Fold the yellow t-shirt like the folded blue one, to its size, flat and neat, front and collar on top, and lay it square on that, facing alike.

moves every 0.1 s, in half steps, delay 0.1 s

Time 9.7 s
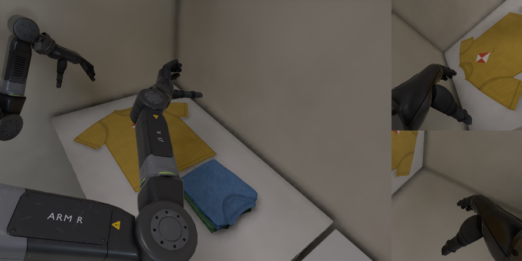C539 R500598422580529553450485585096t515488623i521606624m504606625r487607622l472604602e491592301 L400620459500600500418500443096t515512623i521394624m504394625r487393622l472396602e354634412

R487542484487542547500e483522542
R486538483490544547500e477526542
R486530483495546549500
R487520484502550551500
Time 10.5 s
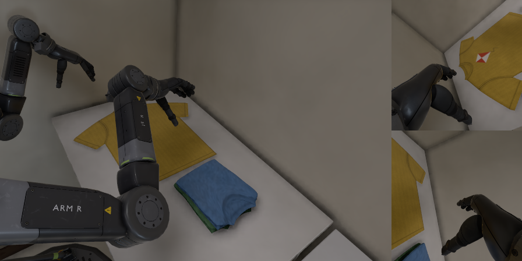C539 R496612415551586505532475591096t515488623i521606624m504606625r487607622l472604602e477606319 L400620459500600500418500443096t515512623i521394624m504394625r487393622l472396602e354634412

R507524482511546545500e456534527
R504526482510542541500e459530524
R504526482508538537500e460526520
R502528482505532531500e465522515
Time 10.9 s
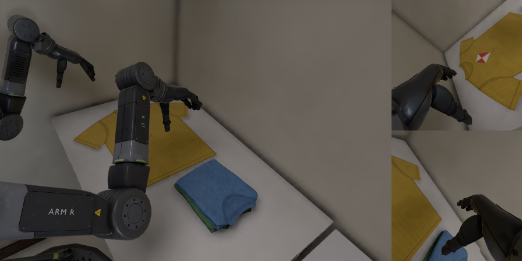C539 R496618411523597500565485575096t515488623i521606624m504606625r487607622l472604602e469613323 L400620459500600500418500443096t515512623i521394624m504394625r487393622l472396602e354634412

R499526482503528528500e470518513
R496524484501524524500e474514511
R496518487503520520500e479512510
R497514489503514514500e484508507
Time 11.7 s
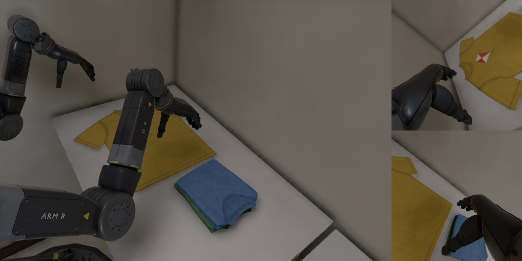C539 R494625407500600500582500557096t515488623i521606624m504606625r487607622l472604602e462617326 L400620459500600500418500443096t515512623i521394624m504394625r487393622l472396602e354634412

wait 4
R501498496
R501496496
hold
hold
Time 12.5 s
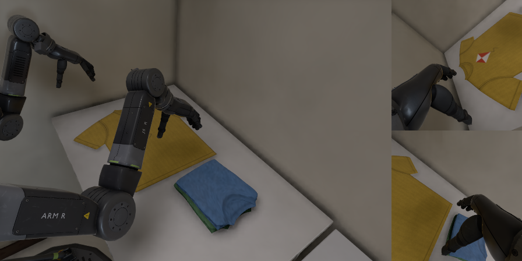C539 R494625407500600500582500557096t515488623i521606624m504606625r487607622l472604602e462617326 L400620459500600500418500443096t515512623i521394624m504394625r487393622l472396602e354634412

hold
R503500500t500502501i500499500m500499500r500499500l500499500 L507498501t500499500i500501500m500501500r500501500e494498506
R507504501t500508502i500496501m500498500r500496500l500498501e511494494 L517500506t500498501i500502501m500503500r500503500l500502501e490494513
R511506506t500501500i500497501m500499500r500497500e518490493 L527502513t500492502i500505501m500504500e486492520
R516510507t500509502i500491501m500495500r500495500l500497502e520488494 L534504517t500496501i500504501m500502500r500502500e483488525
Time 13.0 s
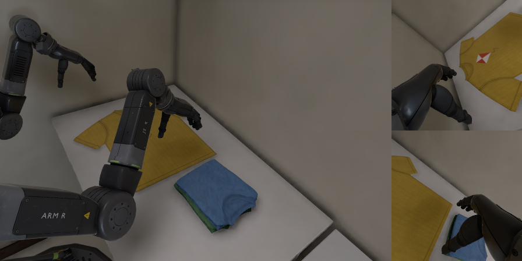C539 R495626408500600500582500557096t515493624i521603625m504605625r488604622l472603603e464616326 L402620460499600500418499443096t515510624i521396625m504396625r488395622l472397603e352633414

R517512511t500501500i500497500m500498500r500498500l500501500e521486496 L544508522t500496501r500503500l500502501e477484534
R521516513t500504500i500497500m500495500r500495500l500497502e523484494 L549512524t500498500i500503500m500503500l500499500e488484531
R523516514t500502499i500499500m500495500r500495500e518486499 L554514529i500501500m500501500r500505500l500503502
R524520513t500503500i500495500m500495500r500495500l500496502 L558516530t500489501i500505501m500503500r500506500l500505503
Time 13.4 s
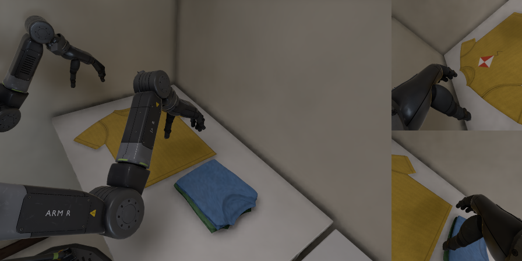C539 R499629410500600499582500557087t515497625i521598626m504600625r488599622l472601604e468612325 L411622465499600500418499443089t515505625i521402626m504399625r488399622l472398603e351630421

R524522513t500504500m500495500r500495500l501496502 L558518530t500497500i500504500m500505500r500504500l500501500
R521520513t500505500i500496500m500495500r500495500 L556520529t500498499m500505500r500505500l501502501
R518520510i500496500m500495500r500495500l500497501 L554522529t500500499i500502499m500505500
R517522509t500504500i500496500m500495500r500495500l500496502 L552524527t500497499i500503499m500505500r500505500l500505503
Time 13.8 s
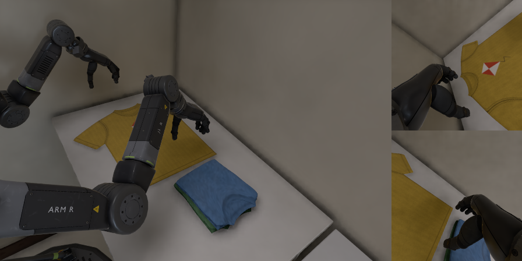C539 R504634414500600499582501557076t515502625i521592626m504594625r488592622l473596607e468611327 L423627472499600499418499443080t515499625i521406626m504404625r488406622l472401605e358628424

R515524510t500504500i500496500m500495500l500498501 L551526526i500504500m500505500l500503501
R514524509t500506500i500498500m500499500r500496500l500495502 L551526526t500495500m500502500r500504500l500505502
R513524507t500518499i500492500m500496500l500494502 L551528526t500483500i500509501m500505500r500503500l500505502
R511524506t500503500i500496500m500495500r500496500l500498501 L548528526501498499500t500496500i500505500r500504500l500506502
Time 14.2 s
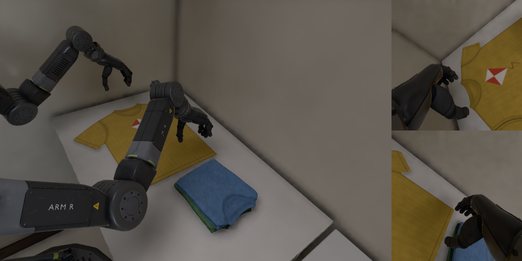C539 R507639416500600499582501557065t515508624i521587626m504589625r488587622l472591609e468611328 L434633478499600499418499443070t515494624i521410626m504409625r488410622l472407608e365627425

R511526506m500495500l500497500 L548528523m500505500
R510528504t500496500i500499500m500496500r500497500l500496500 L547530524t500499500m500501500r500504500l500504500
R510528504 L545534523t499500500i500501500m500502500r500502500l500502500
R507530504t500502500i500498500m500498500r500498500 L544536524t500497500i500502500m500501500r500503500l500503500
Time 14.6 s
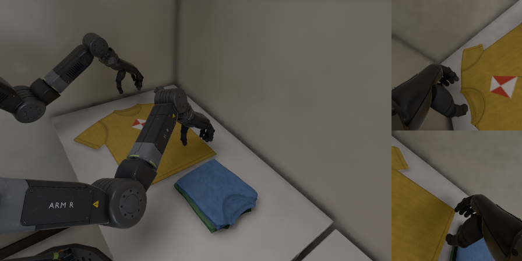C539 R510645418500600499582500557057t515511624i521583626m504583625r488583622l472585609e467611329 L444640484499600499418499442059t515489624i521415625m504413625r488415622l472414609e371624427

R507530504t500503500l500498500 L542540523t500489500i500507500m500504500
R507532504t500509500i500496500m500498500r500498500l500498500 L541544521t500499500i500504500m500504500r500503500l500502500
R507530501t500502500i500499500m500499500 L538544519t500499500i500501500m500501500l500501500
R506528500t500507499i500495499m500497499r500498500l500499500 L534542517t500504500i501500500m500503500r500502500l500502500
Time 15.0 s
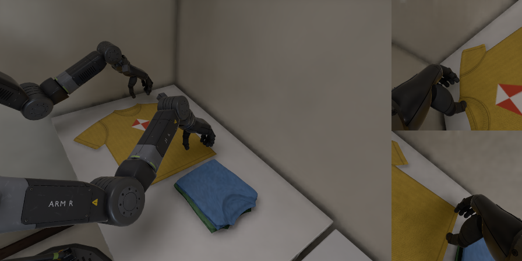C539 R511652419500600500582500558048t515517624i521580626m504581625r488581622l472583609e466611330 L453649489499600499418499442050t515484624i521420625m504417625r488418622l472416609e378622428

R504524499t500497500i501500500m500498500 L528536514i500501500m500503500r500502500l500501500
R501520499i500501500m500499500 L523530511t500501500l500501500
R499516499e501496499 L517522509
R499510499e506494497 L511514506m500501500
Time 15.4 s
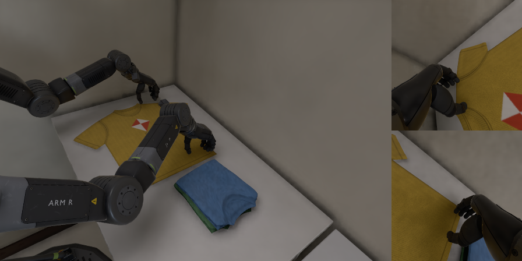C539 R512658419500600500582500557049t515515624i521579625m504579625r488580622l472582609e465611330 L459657492499600499418499442051t515486624i521421626m504420625r488420622l472418609e382619428

Re506494497 L506506500
hold
hold
R500498497 L499498499
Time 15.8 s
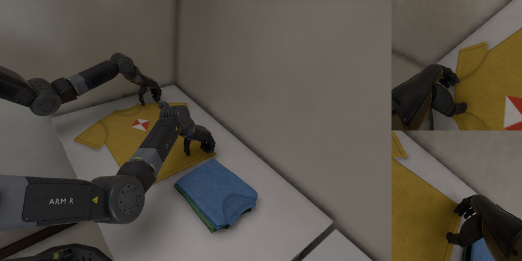C539 R512659419500600500582500557050t515515624i521580625m504579625r488580622l472582609e466611330 L460659493500600500418500442050t515486624i521421626m504421625r488420622l472418609e383619428

hold
hold
R499500499 L500498497
R499504499 L499502499
R499508499 L499508499
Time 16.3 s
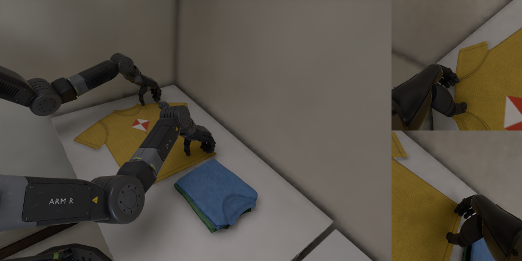C539 R512659420500600500582500557050t515515624i521580625m504579625r488580622l472582609e466611330 L460659493500600500418500442050t515486624i521421626m504421625r488420622l472418609e383619428

R500510497 L499510499
R500510497 L499510499
R500512497 L500510497
R499512499 L500510497
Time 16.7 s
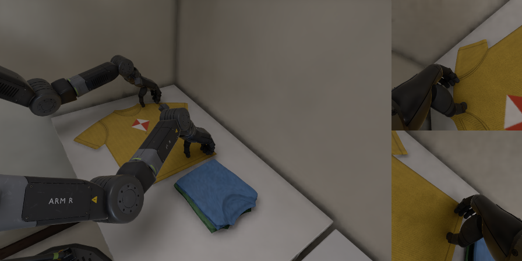C539 R512662420500600500582500557050t515515624i521580625m504579625r488580622l472582609e465611331 L460662494500600500418500442050t515486624i521421626m504421625r488420622l472418609e383619428

R497510497 L499510499
R500508497 L499508499
R500506497e506496497 L499506499
hold
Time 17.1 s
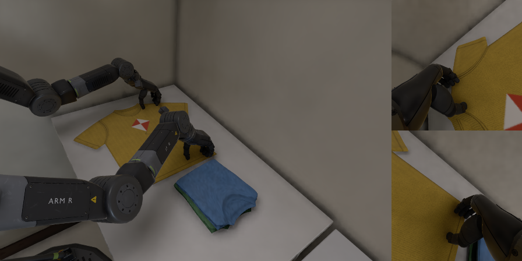C539 R512664420500600500582500557050t515514624i521579625m504579625r488580622l472582609e465611331 L460664494500600500418500442050t515486624i521421625m504421625r488420622l472418609e383619428

hold
R500502497t499499500
hold
Rt500503500i500497500m500498500r500497500l500498500 Lt500497500i500503500m500503500r500503500l500502500
Rt500506500m500499500r500495500l500494500 Lt500494500m500501500r500506500l500506500
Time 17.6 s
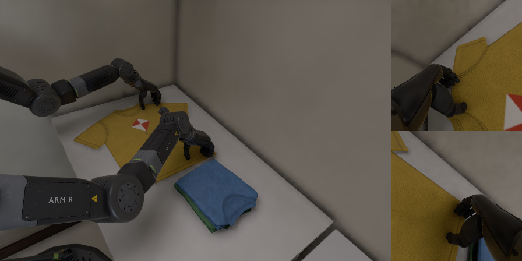C539 R512664420500600500582500557049t515515624i521579625m504579625r488579622l472581609e466611331 L460664494500600500418500442049t515486624i521421625m504421625r488421622l472419609e383619428

Rt501518497i500491499m500496499r500495500 Lt501483497i500509499m500504499r500506500l500506500
Rt502528494i500486498m500493499r500496500l500496500 Lt502473494i500514498m500507499r500505500l500505500
Rt502529492i500484497m500490499r500496500l500496500 Lt502473493i500515497m500509499r500505500l500504500
Rt501517495i500488498m500492499r500494500l500494500 Lt501485496i500511498m500508499r500506500l500506500
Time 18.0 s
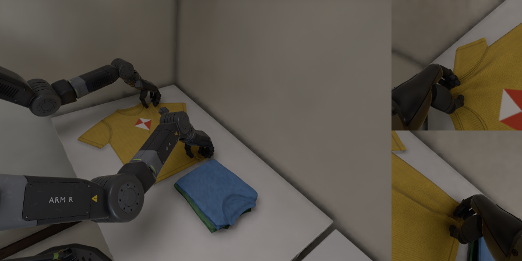C539 R512665420500600500582500557012t517541619i521565624m504571624r488573622l472575609e466611331 L460664494500600500418500442013t517460619i521435624m504429624r488428622l472426609e383619428

Rt500503500i500494499m500494500r500492500l500492500 Lt500497500m500506499r500507500l500508500
Rt499494504i500499501r500492500l500492500 Lt499506503i500501500m500504500r500507500l500507500
Rt499493504m500498501 Lt499507503i500499501m500502501r500506500l500505500
Rt499494503m500498501r500496500l501496500 Lt499506503l501504500
